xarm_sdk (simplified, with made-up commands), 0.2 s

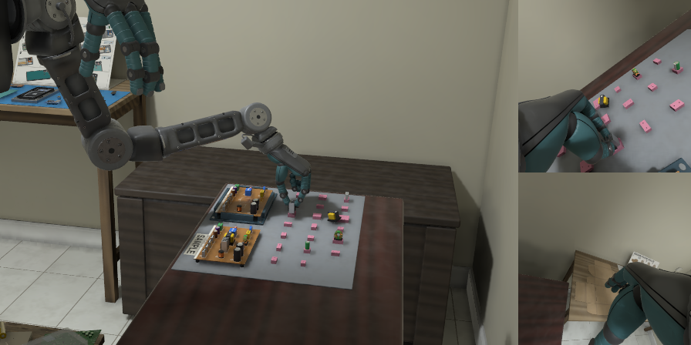R 632 -71 506, 0 0 -100, 100 0 0, 96, tips 15 -12 123, 21 106 124, 4 106 125, -13 107 122. L 347 702 35, 1 0 -100, -89 -45 0, 2, tips 15 -34 124, 16 -57 125, 6 -44 72, -10 -40 63. Base. Camera 1262 -611 682, -58 74 -34, 78 62 2
right.set_servo_cartesian([632.3, -71.2, 506.5, -180.0, 0.0, 90.0])
right.set_gripper_position(850)
right.move_thumb(15.0, -12.0, 123.1)
right.move_index(21.1, 105.6, 124.2)
right.move_middle(4.0, 106.3, 125.3)
right.move_ring(-12.5, 106.7, 121.6)
left.set_servo_cartesian([346.6, 701.9, 34.6, -179.8, -0.3, -63.5])
left.set_gripper_position(14)
left.move_thumb(15.3, -34.2, 123.9)
left.move_index(16.1, -57.4, 125.0)
left.move_middle(6.1, -44.0, 72.2)
left.move_ring(-9.9, -40.4, 63.4)
base.move(0.0, 0.0, 0.0)

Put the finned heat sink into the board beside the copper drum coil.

right.set_servo_cartesian([632.4, -71.1, 506.3, -180.0, 0.0, 90.0])
right.move_thumb(14.9, -12.0, 123.1)
left.set_servo_cartesian([337.0, 696.9, 59.6, -179.8, -0.3, -63.0])
left.set_gripper_position(0)
left.move_thumb(16.1, -42.4, 121.5)
left.move_index(17.0, -50.8, 122.7)
left.move_middle(6.1, -44.0, 70.0)
left.move_ring(-9.9, -40.4, 60.4)
base.move(0.1, -0.1, 0.0)
